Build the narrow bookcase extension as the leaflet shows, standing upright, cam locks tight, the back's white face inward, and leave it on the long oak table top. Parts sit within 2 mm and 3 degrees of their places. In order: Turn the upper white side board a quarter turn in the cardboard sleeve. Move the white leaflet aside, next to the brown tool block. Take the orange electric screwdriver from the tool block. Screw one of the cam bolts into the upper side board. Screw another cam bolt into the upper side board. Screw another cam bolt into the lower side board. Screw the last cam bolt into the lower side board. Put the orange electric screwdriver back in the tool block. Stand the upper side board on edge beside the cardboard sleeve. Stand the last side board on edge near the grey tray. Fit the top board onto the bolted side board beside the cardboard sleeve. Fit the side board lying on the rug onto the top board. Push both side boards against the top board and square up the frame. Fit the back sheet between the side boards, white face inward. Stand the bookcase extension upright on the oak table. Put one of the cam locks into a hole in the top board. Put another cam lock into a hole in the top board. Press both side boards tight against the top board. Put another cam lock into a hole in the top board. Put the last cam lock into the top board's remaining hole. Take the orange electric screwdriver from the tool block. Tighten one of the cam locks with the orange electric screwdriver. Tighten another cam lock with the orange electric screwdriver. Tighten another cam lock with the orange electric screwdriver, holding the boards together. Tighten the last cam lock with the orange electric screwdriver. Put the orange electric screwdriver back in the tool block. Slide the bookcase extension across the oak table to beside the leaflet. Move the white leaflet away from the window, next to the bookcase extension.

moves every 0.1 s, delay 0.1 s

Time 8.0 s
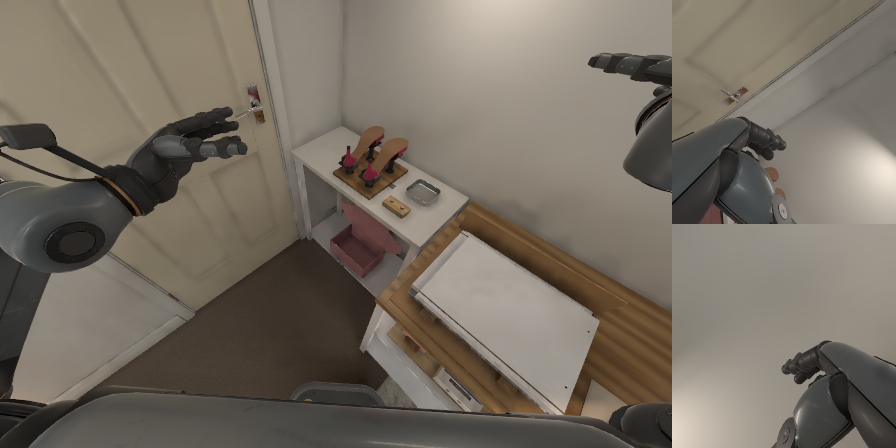C552 R608530342502508600600502498096t517487622i529606623m506607625r482607621e611504216 L463550331590499543543484411096t517513622i529394623m506393625r482393621e393599221 E503551

R513507500 L512502502 B509500408
B511500414
B511500418
R509502496500499499500 B510500421
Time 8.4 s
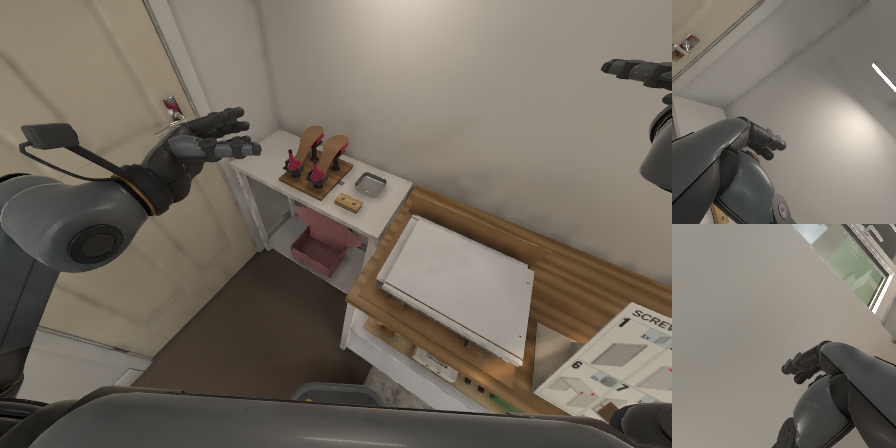C552 R614530342503508600600503497096t517487622i529606623m506607625r482607621e615503215 L468550331590499543542484411096t517513622i529394623m506393625r482393621e397598225 E503551

B510500426
R494505514 L499506513498501500500 B510500432
B509500438
L510499500 B507500444
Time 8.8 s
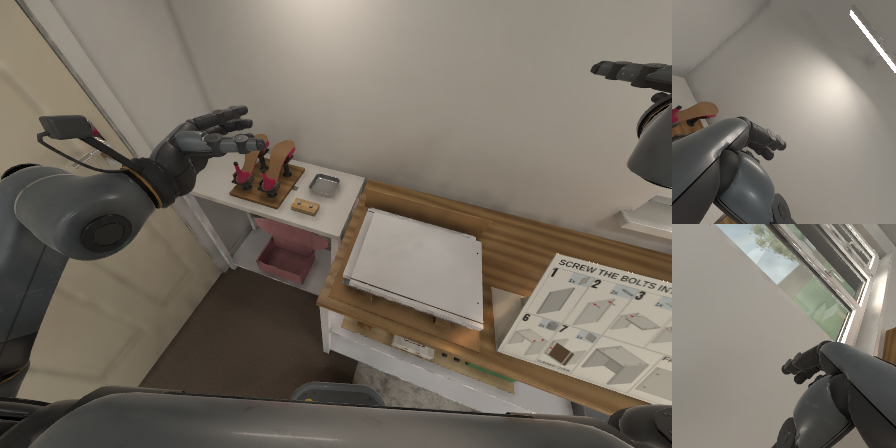C551 R614531346502509600600501498096t517487622i529606623m506607625r482607621e619505220 L469551335590499543542484411096t517513622i529394623m506393625r482393621e397598232 E503551

R508500492501500501500 B506500452
B505500462
R498500500 B504500472
L501503504 B503501482
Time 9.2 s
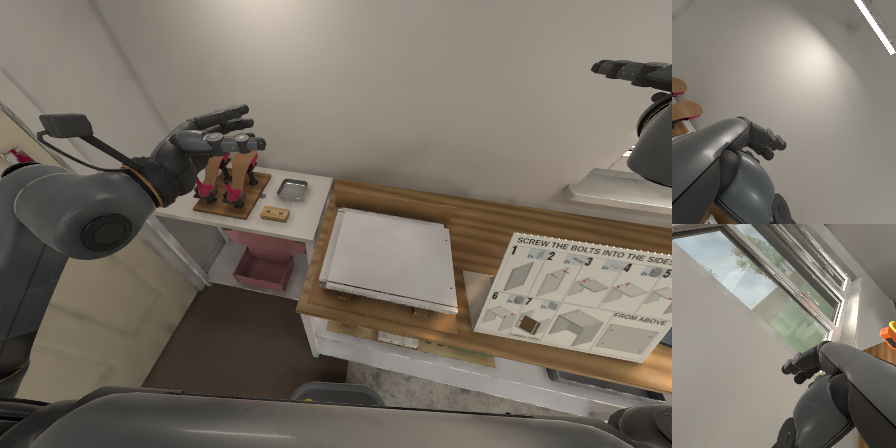C551 R614531346502508600600502497096t517487622i529606623m506607625r482607621e617506222 L469550335590500543542485411096t517513622i529394623m506393625r482393621e395598236 E503551

Le504504485 B502501491
R503502499
hold
L505500499
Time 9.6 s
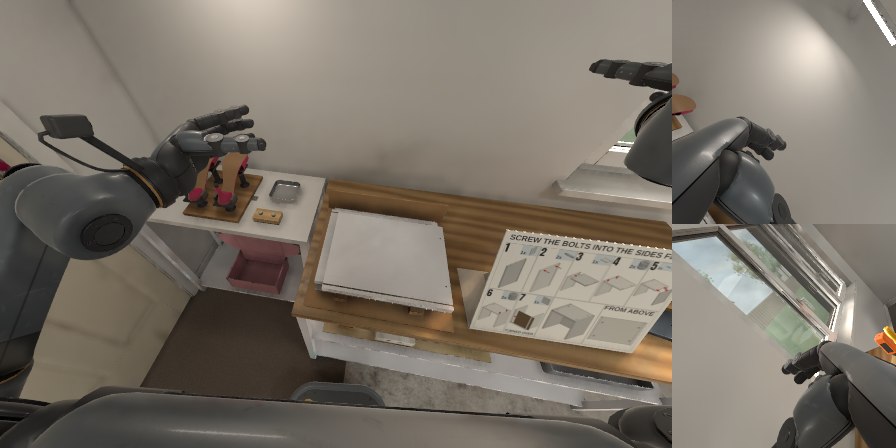C551 R614531346502508600600502497096t517487622i529606623m506607625r482607621e618506220 L469550335590500543542484411096t517513622i529394623m506393625r482393621e397598236 E503551

hold
R501502501
hold
hold
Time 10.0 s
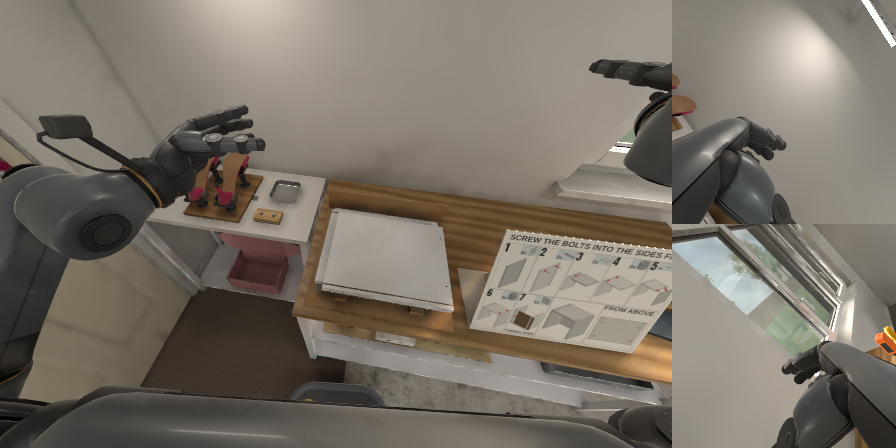C551 R614530346502508600600502497096t517487622i529606623m506607625r482607621e619506220 L469550334590500543542484411096t517513622i529394623m506393625r482393621e397598236 E503551

L507500500
hold
Le504504486 B500500500
E491499
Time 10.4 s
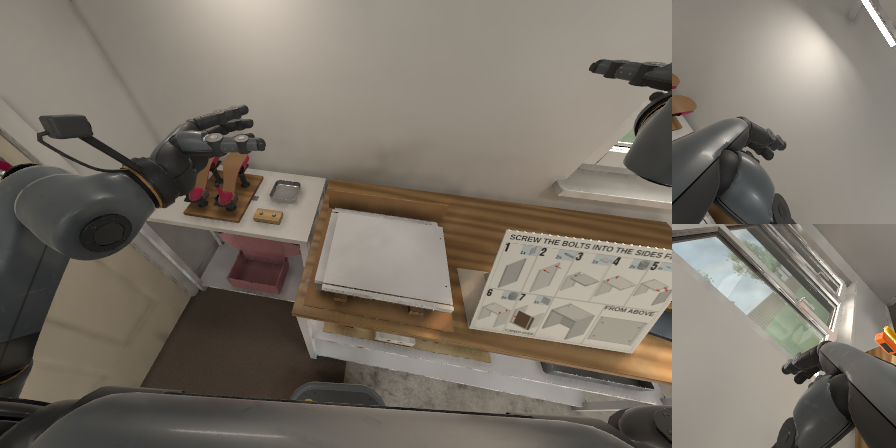C551 R614531346502508600600502497096t517487622i529606623m506607625r482607621e619506221 L469550335590500543542484411096t517513622i529394623m506393625r482393621e397598236 E503551

E468497
E435494
E402492
E377490
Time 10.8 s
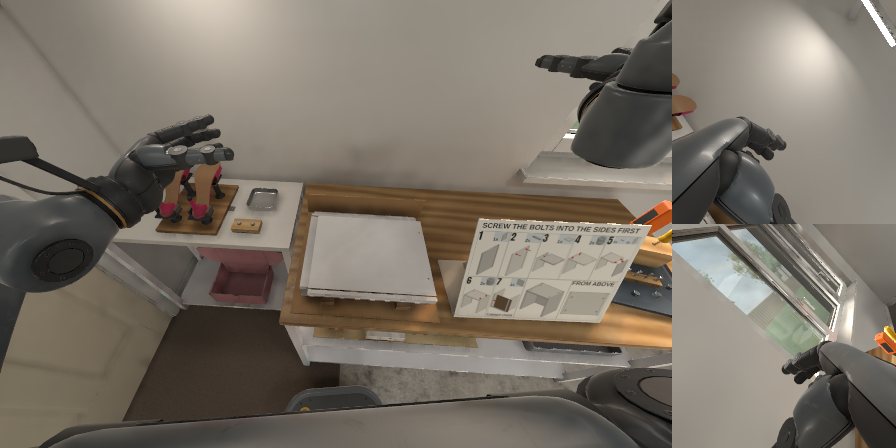C550 R593531363486508599599502514096t517487622i529606623m506607625r482607621e619506240 L452550327582500557556484419096t517513622i529394623m506393625r482393621e398600219 E494550

E364489
E366488
E383490
E412492
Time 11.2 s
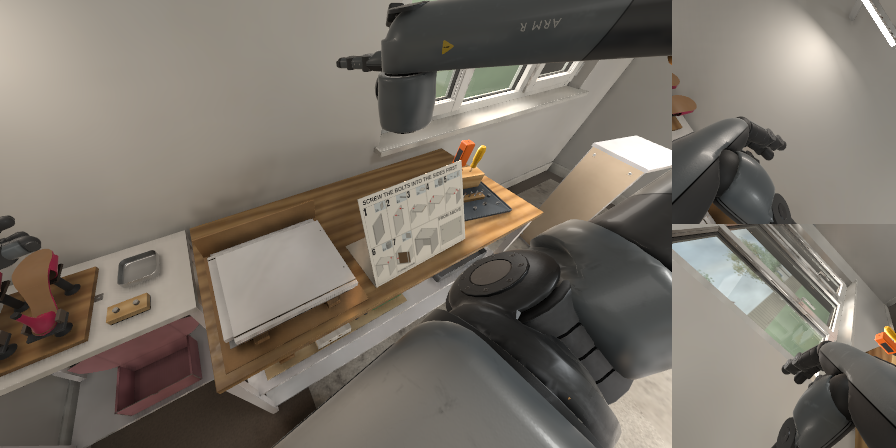C547 R508532391435508576576502565096t517487622i529606623m506607625r482607621e596507301 L408552285539500592591484462096t517513622i529394623m506393625r482393621e420601164 E461548

E448496
hold
hold
hold
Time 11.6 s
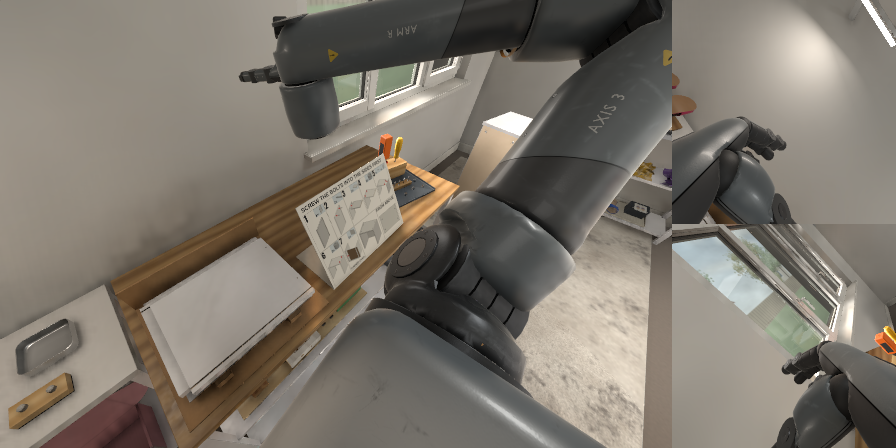C546 R470533387419508558559502581096t517487622i529606623m506607625r482607621e576508320 L397552261516500599598484484096t517513622i529394623m506393625r482393621e438601147 E447546

hold
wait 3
Re501516517
Re503524523
Re502525524
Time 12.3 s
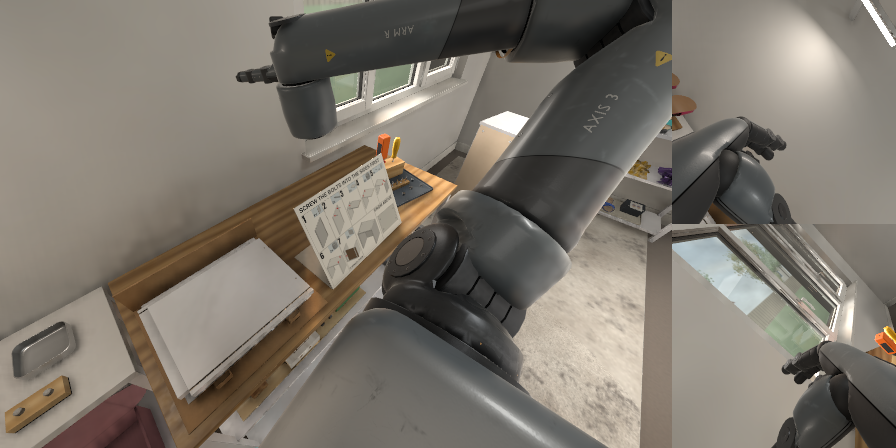C546 R469532387419508558558502581096t517487622i529606623m506607625r482607621e577509322 L397552260515499599598484485096t517513622i529394623m506393625r482393621e439601147 E447546

Re500524524
R501501502e499523523
R500501501e497521522
Re495519521
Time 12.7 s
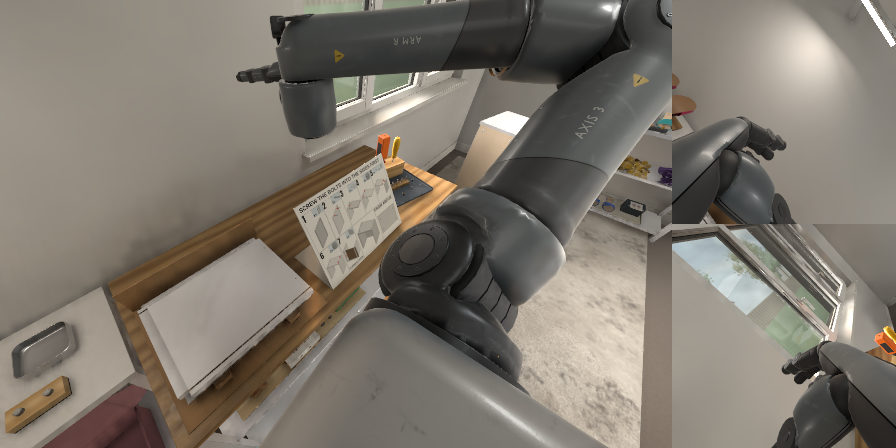C546 R469532387419508558558502581096t517487622i529606623m506607625r482607621e579516325 L397552260515500599598484485096t517513622i529394623m506393625r482393621e438601146 E447546

Re494517520
hold
R501502502e492513518
R501502502e492514518 L502501505
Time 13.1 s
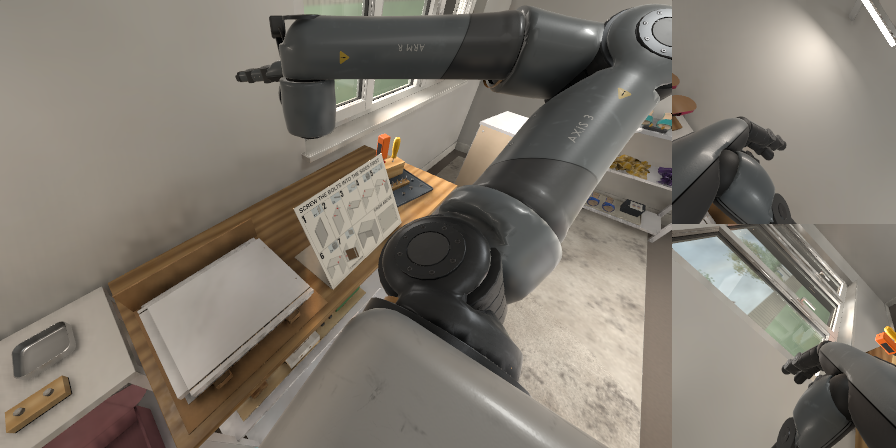C546 R469532387419508558558502581096t517487622i529606623m506607625r482607621e581520328 L397552260515500599598484485096t517513622i529394623m506393625r482393621e439601146 E447546

R499499500498500498500e490510517 L503505507497500499500
R499498498495500496500 L504510510494499498500
R498495496493499493500 L504515513492498497500
R498494495490499490500 L504519515490497496500
